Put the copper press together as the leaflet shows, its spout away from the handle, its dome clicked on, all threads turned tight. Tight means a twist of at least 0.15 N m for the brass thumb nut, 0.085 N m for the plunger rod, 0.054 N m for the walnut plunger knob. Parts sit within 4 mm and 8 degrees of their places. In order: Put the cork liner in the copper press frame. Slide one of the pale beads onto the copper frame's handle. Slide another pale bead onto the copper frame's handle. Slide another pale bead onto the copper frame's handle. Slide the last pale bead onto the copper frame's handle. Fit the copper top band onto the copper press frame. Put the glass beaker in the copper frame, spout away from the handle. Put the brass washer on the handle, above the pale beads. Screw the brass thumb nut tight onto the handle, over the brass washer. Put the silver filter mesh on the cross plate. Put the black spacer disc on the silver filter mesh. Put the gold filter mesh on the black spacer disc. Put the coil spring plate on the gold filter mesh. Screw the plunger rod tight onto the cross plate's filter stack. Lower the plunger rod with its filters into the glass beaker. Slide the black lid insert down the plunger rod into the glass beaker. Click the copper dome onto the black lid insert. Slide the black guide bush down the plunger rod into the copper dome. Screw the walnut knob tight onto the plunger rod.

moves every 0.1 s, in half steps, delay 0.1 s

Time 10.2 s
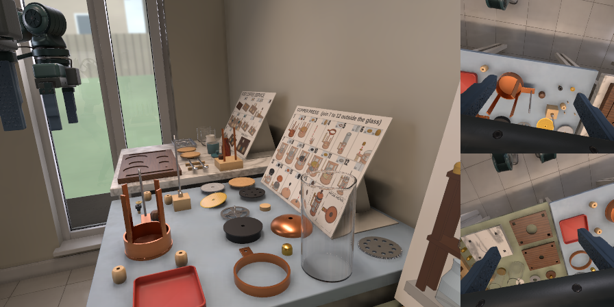C514 R438513317499600500478500598110e429469243 L403520413501600501478500598110e329477417

hold
B501501500
B502504500
B503508501
B505512502
B508515502
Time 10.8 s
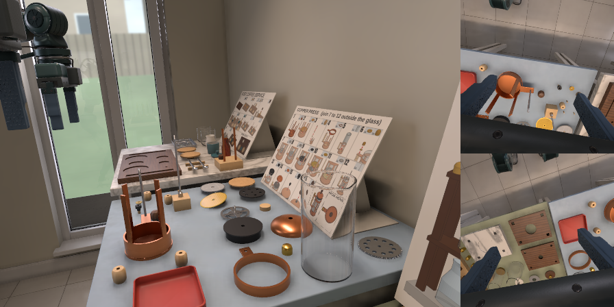C514 R439513320500600500478500598110e429469247 L403520416501600501478499597110e329477421

B510519502
B511523503
B512526503
B513528503
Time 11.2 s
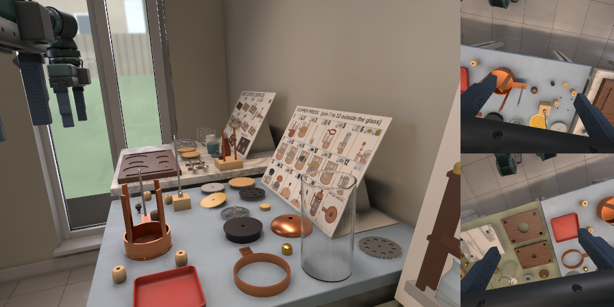C514 R441513332500600500477500597110e432469258 L405520427501600501477499597110e330477431

B514530504
B515533504
B517535504
B518536505
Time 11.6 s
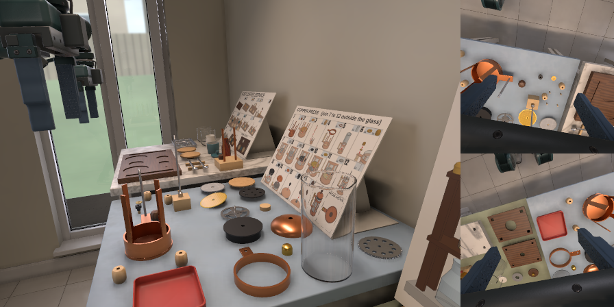C514 R443513346499600500476500597110e436469274 L406520441501600501476499597110e332477446

B518537505
B518538505
B518539505
B518539505
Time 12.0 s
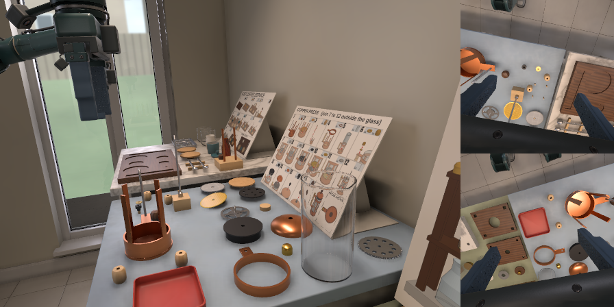C514 R447513365499600500475500597110e440469294 L408520460501600501475499597110e334477464

B518538504
B517537504
B517535504
B516534504
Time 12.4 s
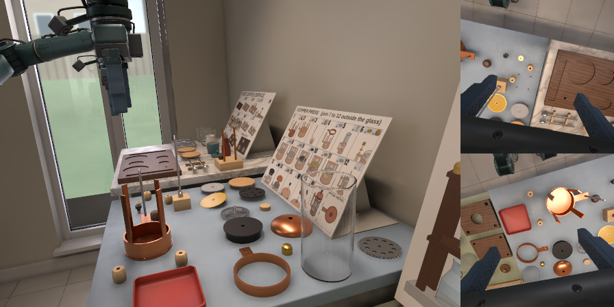C514 R449513384499600499474500596110e444469312 L410520479501600501473499596110e335477481

B515532504
B514530504
B513527504
B511524503
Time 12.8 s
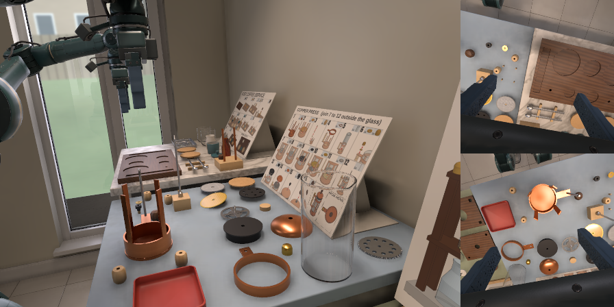C514 R452513401500600499472500596110e447469328 L411520495501600501472500596110e336477495

B510520502
B508517502
B506514502
B505510501
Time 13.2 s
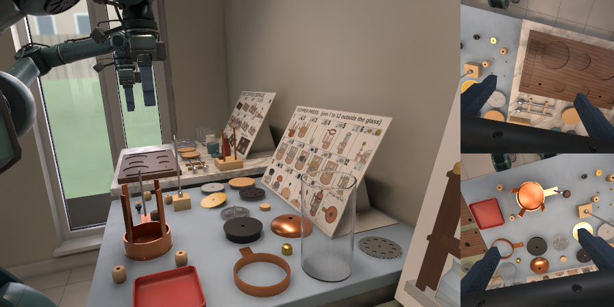C514 R453513411499600499472500596110e448469337 L411520505501600501471500596110e337477504

B503506501
hold
hold
hold
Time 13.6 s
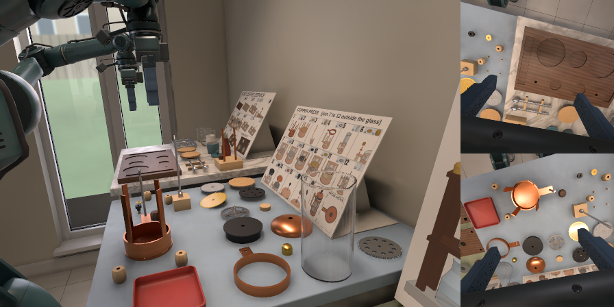C514 R453513413500600499471500596110e449469339 L411520507501600501471500596110e337477505

hold
hold
hold
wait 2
L504502499499500499500
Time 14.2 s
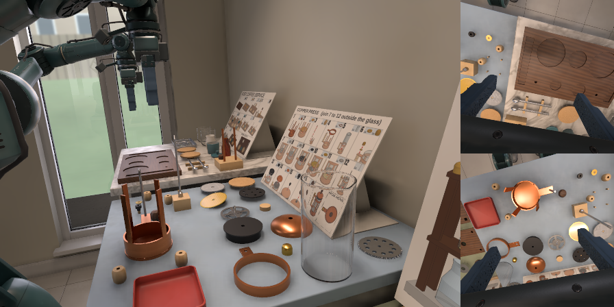C514 R453513413499600499471500596110e449469339 L411520507501600501471499596110e337477505

L506502497497498494500
L510504496498498491500e493504501
L513504496496498490500e494502500
L517504495493496487500e492504500
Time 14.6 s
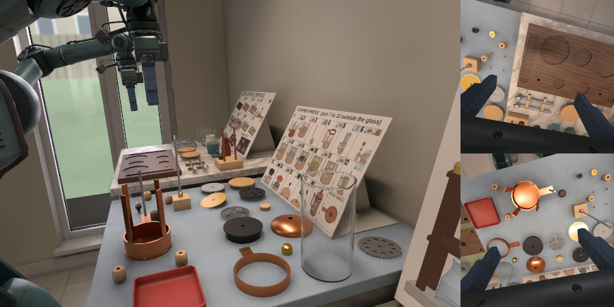C514 R453513413500600500471500596110e449469339 L414521506507600498470504595110e336478506

L520504492494496484500e490510501
L524504491492496483500e489512502
L527502488490494480500e489512502
L530502489490492477500e487514504
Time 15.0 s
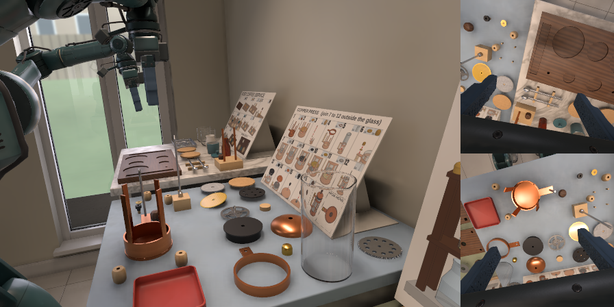C514 R453513413499600499471500596110e449469339 L419522504519598493467513594110e334480506

L535500487488492475500e487516504
L539496486486492472500e487518504
L542494483484492471500e487520504
L543490482483490470500e487522504
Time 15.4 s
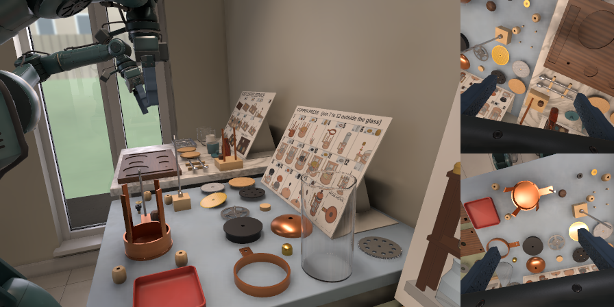C514 R453513413499600499471500596110e449469339 L428521501542589484466532589110e331483507

L546484482480490467500e484524504
L548478481480490464500e486528505
L549474479477488464500e488528505
L550468478473488462500e491528505
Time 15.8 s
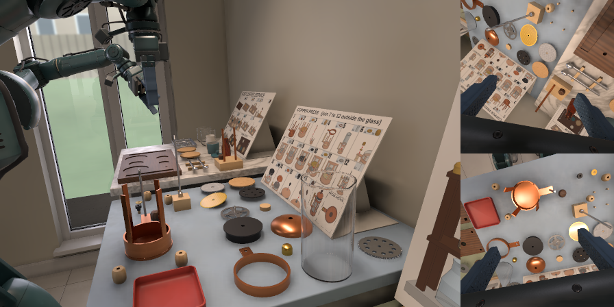C514 R453513413500600500471500596110e449469339 L437517497562574476470551580110e329489508

L550460481473488459500e491530505
L549452482473486459500
L546448485475486458500
L546444493483488455500
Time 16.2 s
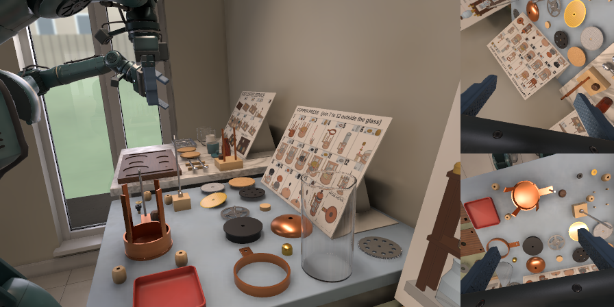C514 R453513413500600499471500596110e449469339 L447507493584546471482573565110e327495509

L542440507501488450500e501524504
L533440521526488452500e500518503
L519444526547490457500e496514501
L510452526558492463500e496502498
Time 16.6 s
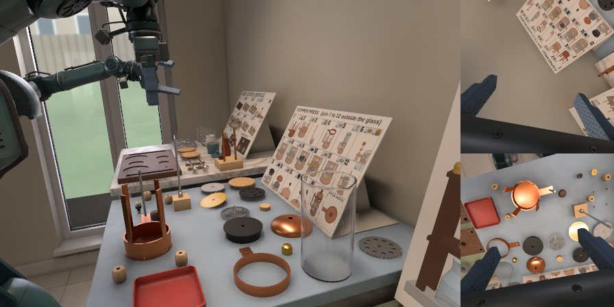C514 R453513413499600499471500596110e449469339 L454493497598515484504560580110e327500510

L506452519562492464500e496498498
L502452511565494467500e496498498
L496446501567496466500e493500498
L493448493569498466500
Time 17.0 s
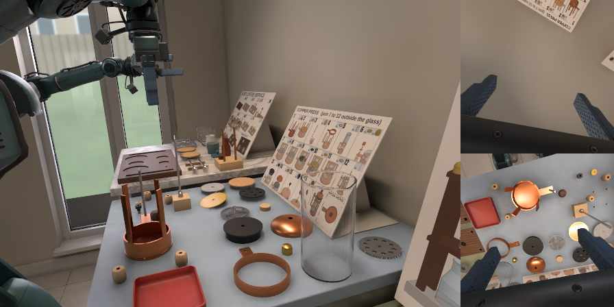C514 R453513413499600499471500596110e449469339 L454482499599496491510513599110e327500509

L489448483571500465500
L486452472572502466500
L482456460572504466500
L479464451574506468500e496500498
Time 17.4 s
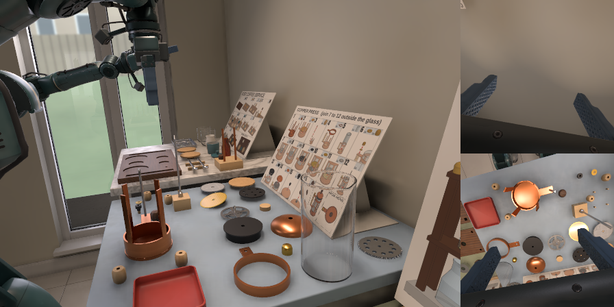C514 R453513413499600499471500596110e449469339 L451473493596480483509463593110e325499509

L478472444576508468500e497504500
L474484437575510469500e496500498
L473498432576512471500e496500498
L470512432578512472500e496504498
